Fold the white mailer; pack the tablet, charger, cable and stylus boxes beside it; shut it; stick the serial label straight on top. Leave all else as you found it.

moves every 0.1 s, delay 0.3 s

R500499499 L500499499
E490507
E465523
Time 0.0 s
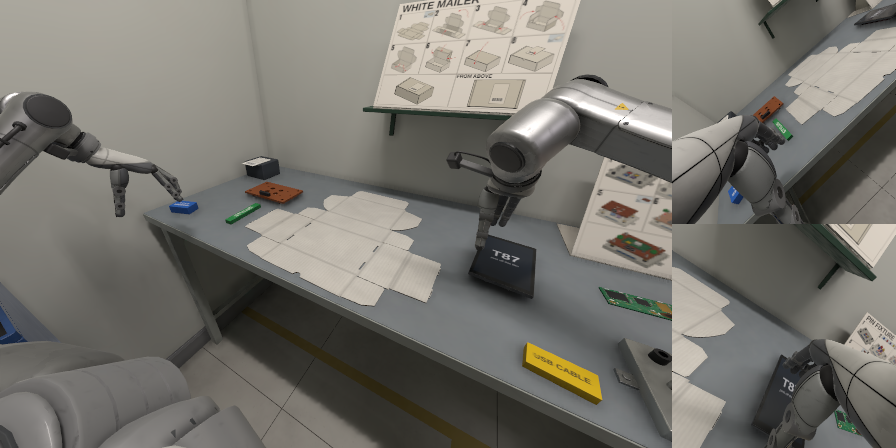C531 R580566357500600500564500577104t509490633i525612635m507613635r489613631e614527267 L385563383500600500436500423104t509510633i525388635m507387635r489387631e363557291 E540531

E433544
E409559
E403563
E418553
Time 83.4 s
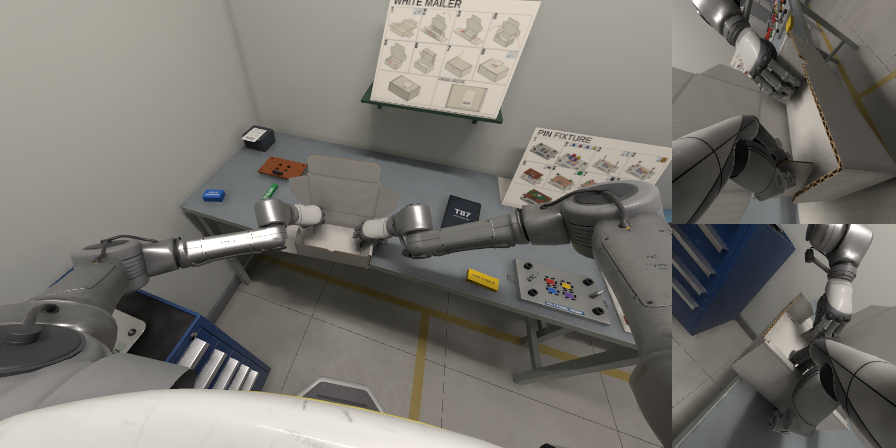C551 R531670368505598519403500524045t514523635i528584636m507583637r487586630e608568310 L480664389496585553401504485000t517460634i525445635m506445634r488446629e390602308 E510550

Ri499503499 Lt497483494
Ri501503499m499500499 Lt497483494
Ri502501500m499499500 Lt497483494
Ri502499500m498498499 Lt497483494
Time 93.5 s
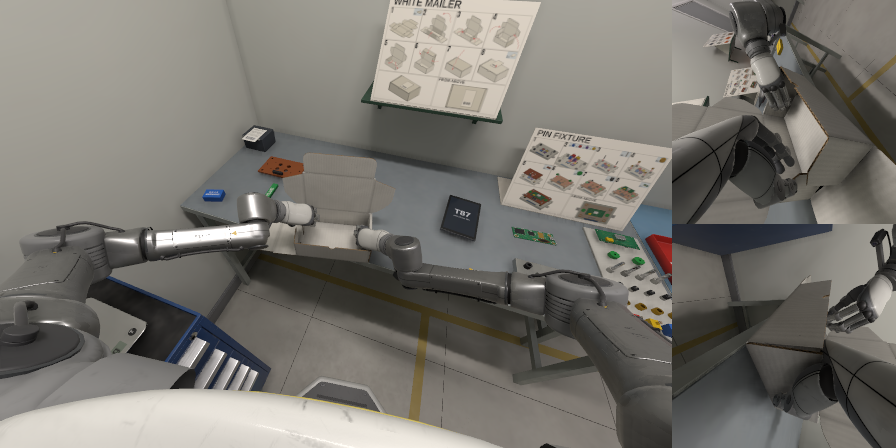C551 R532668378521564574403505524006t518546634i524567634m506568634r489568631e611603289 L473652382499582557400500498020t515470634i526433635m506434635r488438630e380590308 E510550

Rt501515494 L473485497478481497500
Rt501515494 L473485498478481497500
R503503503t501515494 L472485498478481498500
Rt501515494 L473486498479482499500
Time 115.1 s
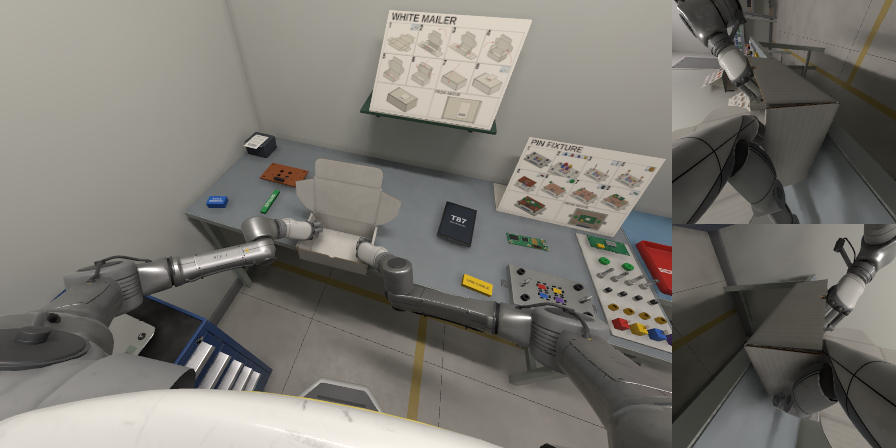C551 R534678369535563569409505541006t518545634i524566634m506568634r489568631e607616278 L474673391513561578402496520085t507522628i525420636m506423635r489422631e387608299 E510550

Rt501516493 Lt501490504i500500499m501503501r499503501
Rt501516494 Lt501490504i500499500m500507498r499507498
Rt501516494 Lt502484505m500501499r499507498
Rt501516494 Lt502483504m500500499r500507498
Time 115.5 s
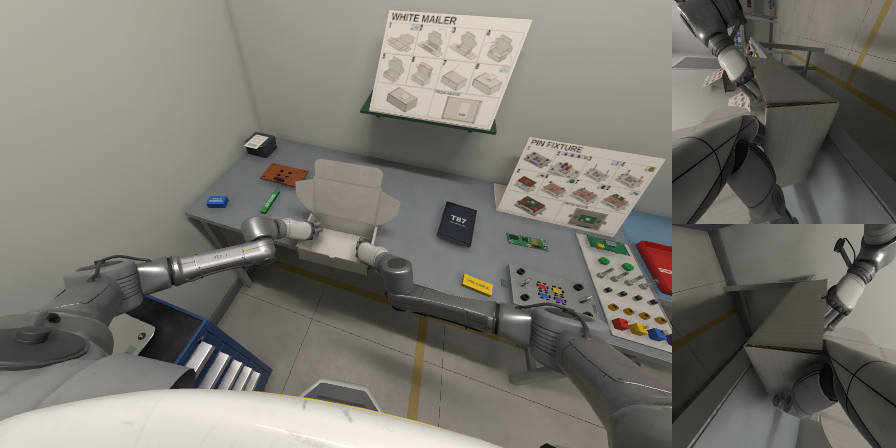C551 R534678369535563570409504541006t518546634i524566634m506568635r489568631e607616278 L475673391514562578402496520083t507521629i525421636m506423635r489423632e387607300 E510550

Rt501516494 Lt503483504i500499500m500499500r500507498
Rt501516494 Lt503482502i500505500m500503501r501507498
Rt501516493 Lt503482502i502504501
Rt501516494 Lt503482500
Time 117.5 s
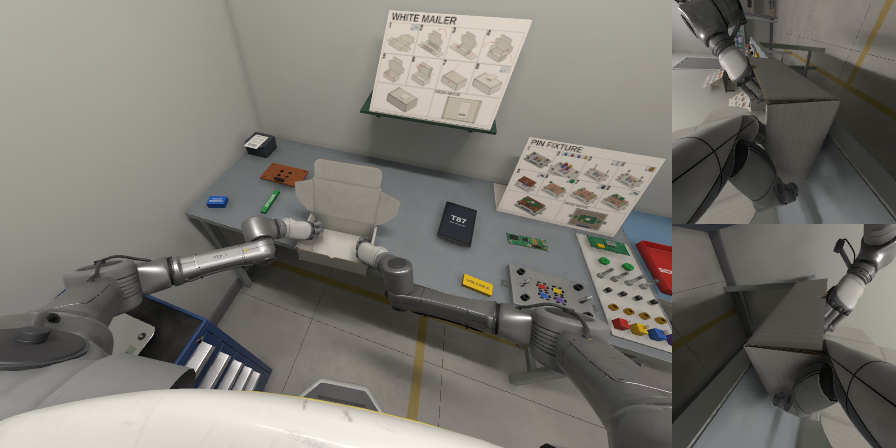C551 R534678369534563570409504541006t518546634i525567634m506568635r489569631e607616278 L475672391514561578402496520043t515474634i528416637m507414636r488423629e387607300 E510550

Rt501516493 Li497503500r500495500
Rt501516493 Li498500500
Rt501516494 L501501498493501502500i499499500
Rt501516494 L502504497484502505500i501497500
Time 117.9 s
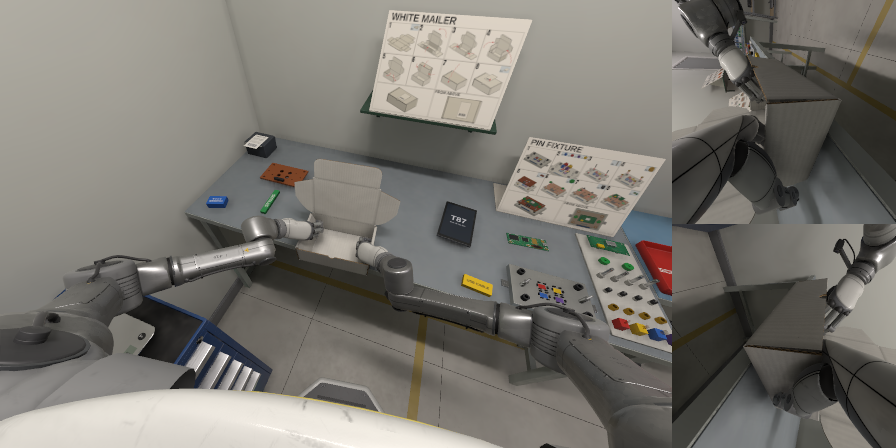C551 R534678369534563570409504541005t518546634i525567634m506569635r489569631e607616278 L475673391514561578402496520044t514477634i527418637m507415637r488416629e387607299 E510550

Rt501516494m500496499 L502505496478502506500i503497500
Rt501516494 L502504495477502505500
Rt501516494 L500501495480501504500i503500500e526432556
Rt501516493 L496500498484500504500i502503500e529443544
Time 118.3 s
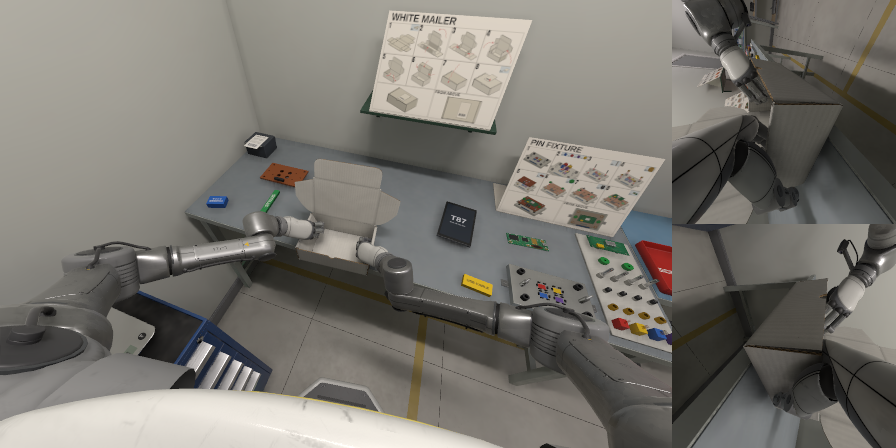C551 R534678370535563570409504541006t518546634i525567634m506569635r489569631e607616278 L475674390513570570403495522046t514477634i525416637m507415637r488413629e387600307 E510550

Rt501516493 L497500498486500504500i500506500e527464530
Rt501516493 L502499495485501504500i498507500
Rt501515494 L503501494476501505500i496507500
Rt501515494 L502504493470501505500
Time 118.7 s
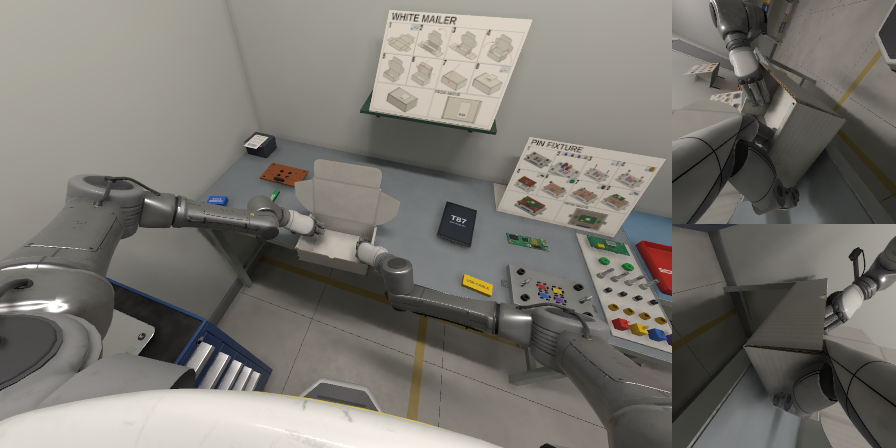C551 R534678369534563570409504541005t518546634i525567634m507568635r489569631e607616277 L474677388509587548403496525048t514478634i529413637m507415637r488413629e395575328 E510550

Rt501515494 L503502494478501503500i498503500
Rt501516493 Li500499500
Rt501516494 Li502497500
Rt501515494 Li503497500
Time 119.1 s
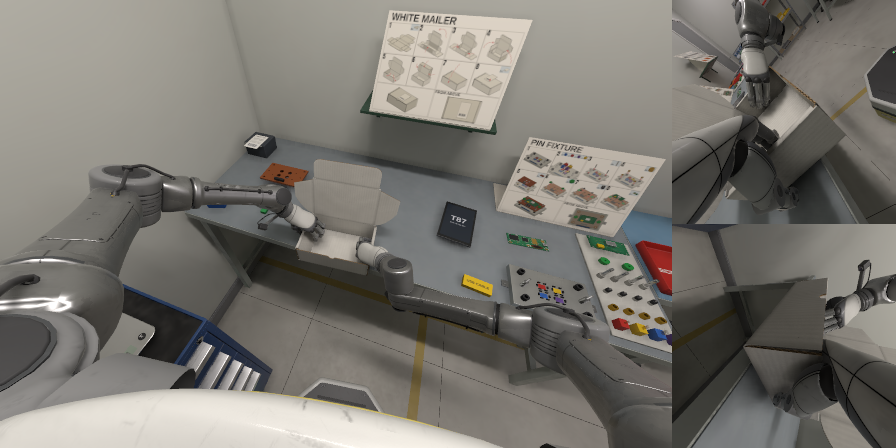C551 R534678369534563570409504541005t518546634i525567634m507568635r489569631e607616277 L474678385504598518404499527045t514478634i526418638m507415637r488413629e404577332 E510550

Rt501515494 Li503497500
Rt501516493 Li503498499
Rt502516493
Rt502516494m499496498 L500500499i499501500
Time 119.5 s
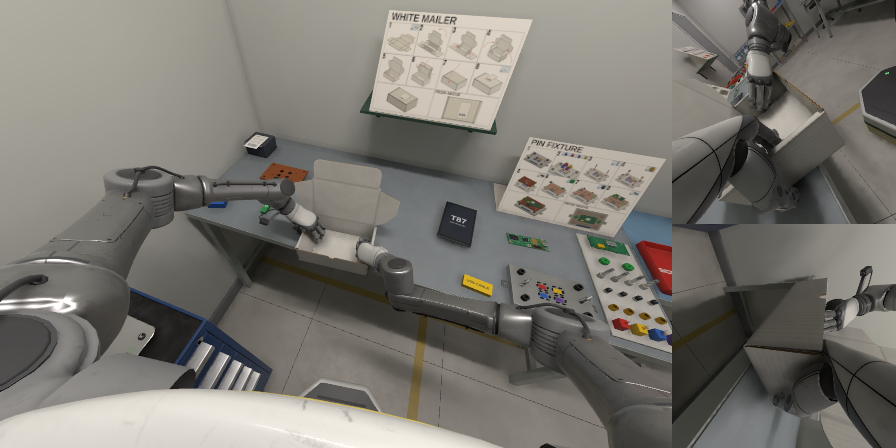C551 R534678369534563570409504541006t518546634i525567634m507568635r489569631e607616277 L475678384503599510404500528047t514478634i527415638m507415637r488413629e407578333 E510550

Rt502515494 Li496506500m500501499
Rt502515494 Lm500502499
Rt502516494i499495498 Li497507499
Rt502516494 Li498507499m500500501
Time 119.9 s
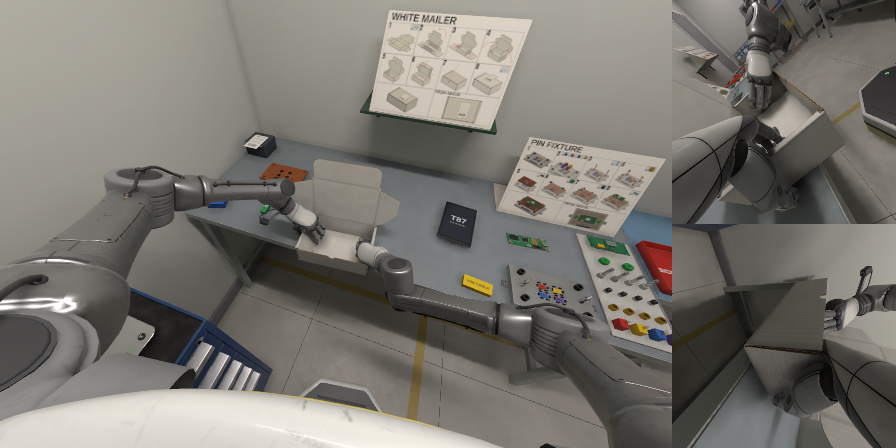C551 R534678369534563570409504541005t518546634i525567634m506568635r489569631e607616277 L475679384503599510404500528048t514478634i530413637m507414637r488413629e407578333 E510550

Rt502516494
Rt502516494 Li501504500m500499500
Rt502516494 Li502502501
Rt502516494 Li499505499m499504499r500500502
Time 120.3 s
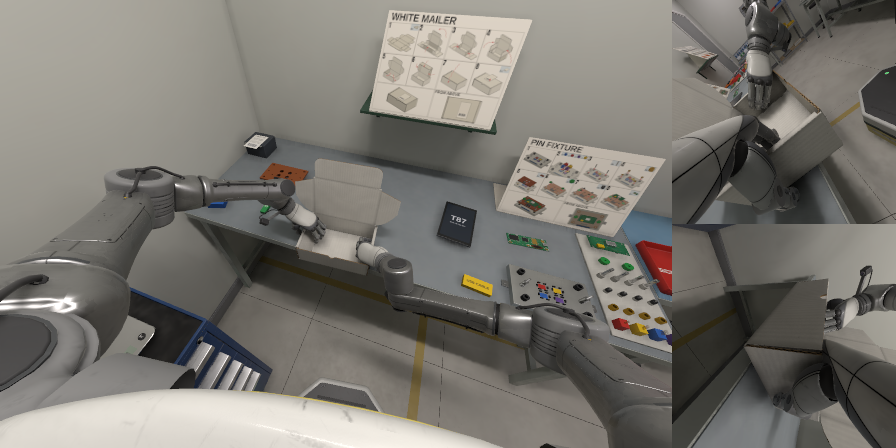C551 R534678369535563570409504541005t518546634i524567634m506568634r489569631e607616277 L475679384503599510404500528045t514478634i525418637m507416636r488413629e407578333 E510550

Rt502516494 Lt501497500m499507499r500504502
Rt502516494 Lt501496500
Rt502516494 Lm500506500r500504501
Rt502516494 Lt501496500m500505500r500504501
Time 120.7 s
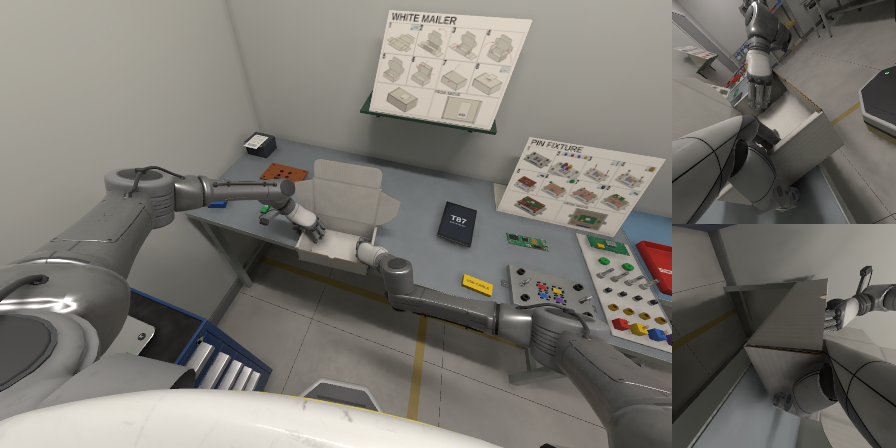C551 R534678369534563570409504541005t518546634i524567633m506568634r489569631e607616277 L475679384503599510404500528044t514478634i526420637m507416636r488412629e407578333 E510550

Rt501516494 Lm500501500r500505500
Rt501516493 Lt501496500m500499499r500505500
Rt501516493 Lt501496500r500505500
Rt501516493 Lr500505500
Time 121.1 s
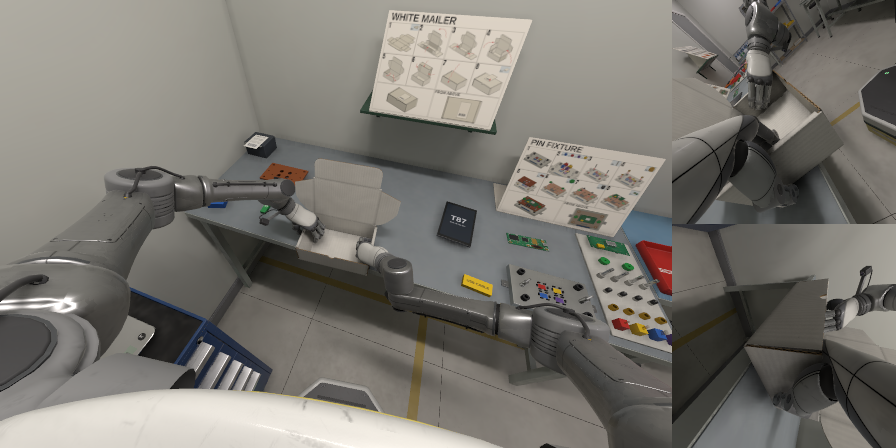C551 R534678369534563570409504541005t518546634i524567634m506568634r489569631e607616277 L475679384503599510404500528035t515473634i525422636m506423636r488418631e407578333 E510550

Rt501516494 Lt501497500r500505500
Rt501516494 Lt500497500r500505500
Rt501516494 Lt500497500r501500500
Rt501516494 Lt501497500
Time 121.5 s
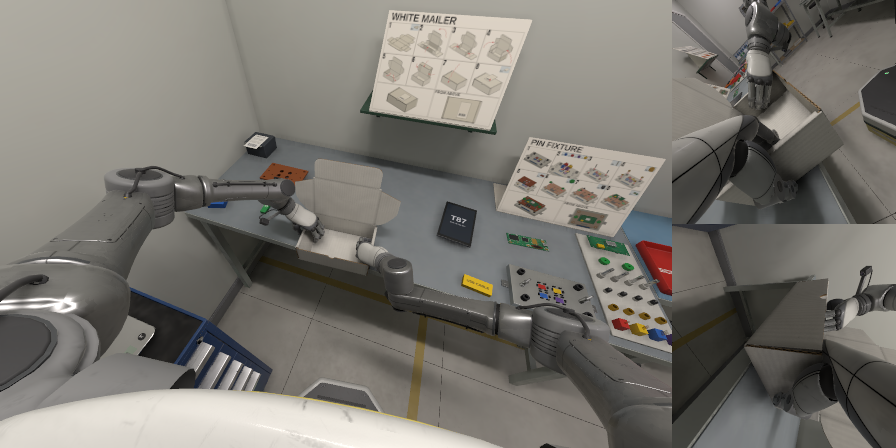C551 R534678369534563570409504541005t518546634i524567634m506568634r489569631e607616277 L475679384503599510404500528031t515469634i525422636m506422635r488424631e407578333 E510550

Rt501516494 Lt500497499i500505499m500501500r500502499
Rt501516493 Lt502481493i499514496m500506498r500505499
Rt501516493 L500499499t504467485i498523493m500510497r500506498
Rt501516493 Lt505462481i497526492m500511497r500507498
Rt501516494 Lt504463481r500507498
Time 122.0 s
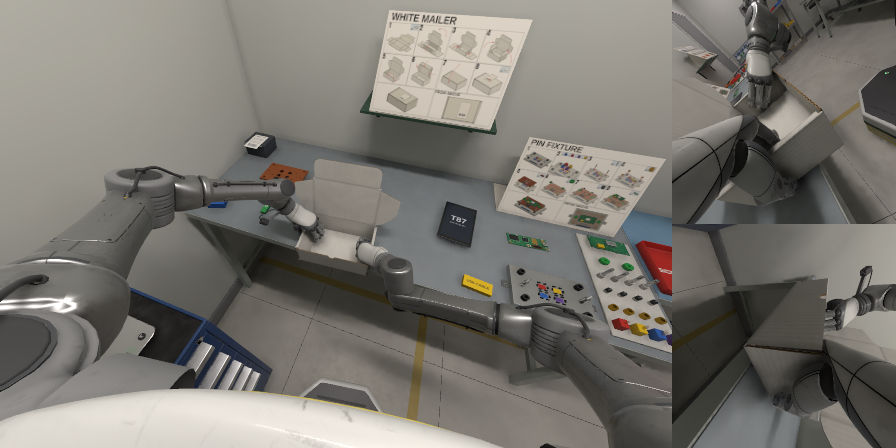C551 R534678369534563570409504541005t518546634i524567633m506568634r489569631e607616277 L475679384503599510404500528027t516466634i525423636m506423635r489425632e407578333 E510550

Rt501516494m500497499 Lt504464482m500508498
Rt501516494 Lt503466483r500504500
Rt501517493 Lt503468483i499514495m500504499r500502500
Rt501517493 Lt503468483i499515494m500504499r500502500
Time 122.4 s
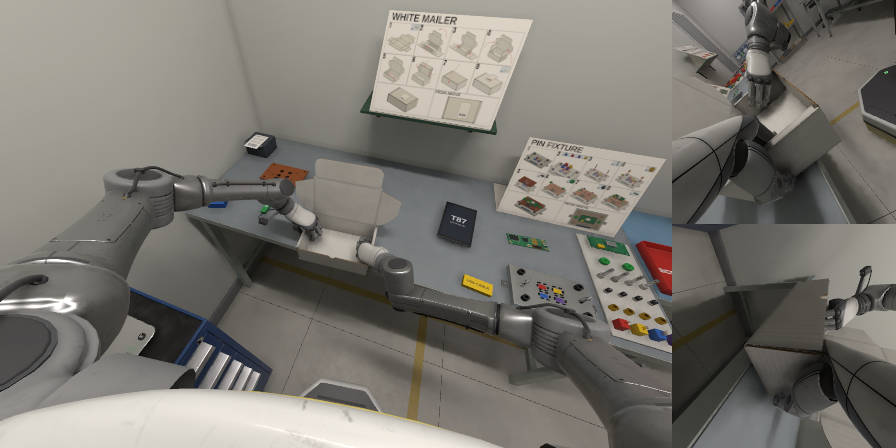C551 R535678369534563570409504541006t518546634i524567633m506568634r489568631e608616277 L474679385502599511404499527007t518457631i523436633m506432632r489432630e407578332 E510550

Rt501517493 Lt502468483r500502500
Rt501517493 Lt502468483
Rt501517493 Lt502468482r500503500
Rt501516493 Lt502468482r500503499
Rt501516493 Lt502468482r500504499
Rt501517493 Lt501468482m499504498
Rt501517493i499496499 Lt501468483
Rt501517493 Lt501468483i500515495m500504498
Rt501517493 Lt501468483i500514495r500503499
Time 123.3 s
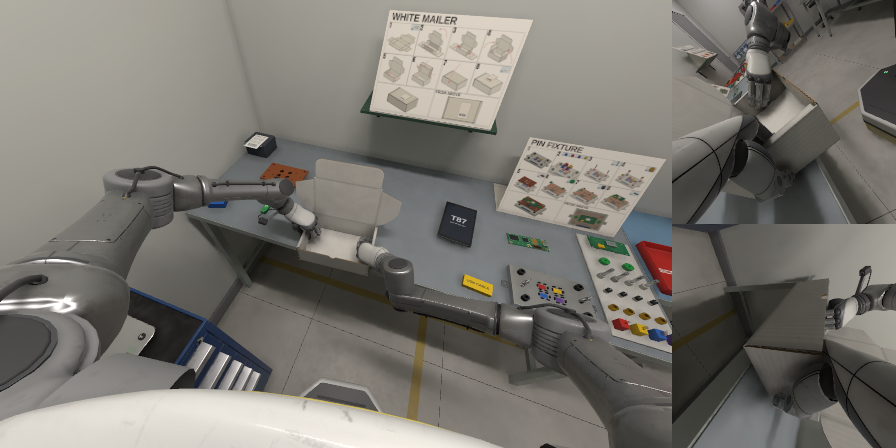C551 R535678369534563570409504541006t518546634i524566633m506568634r489568631e608616277 L473679385502599511404499527004t518456632i523436633m506435632r489436630e407578332 E510550

Rt501516493 Lt500468483
Rt501516493 Lt500468483
Rt501517493 Lt500468483
Rt501517494 Lt500468483
Rt501517494 Lt499470485i498512495
Rt501517493 L504500496509499499500t497477490i499508497m500502499r500502499e492493499
Rt501517493 L503501495521497498500t496485494i499503499m500499500r500501499
Rt501517493 L503497496521498497500t494493497i500499500m500498500
Rt501517493 L503495498515500497500t495496499i500498501m500498501r500501499
